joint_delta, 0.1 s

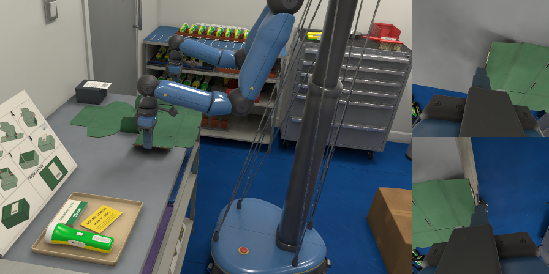R joints -1 17 85 -1 -103 -6, 542 -213 57, 0 -1 -100, 12 -99 1, 0. L joints 18 10 95 -1 -105 -11, 474 347 56, 0 1 -100, 12 -99 -1, 0. Torso joints 738. Base. Camera 59 1460 744, 16 -86 -48, -97 -22 7

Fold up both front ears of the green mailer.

R491504518506478512500 L489502522506473510501 B500500500
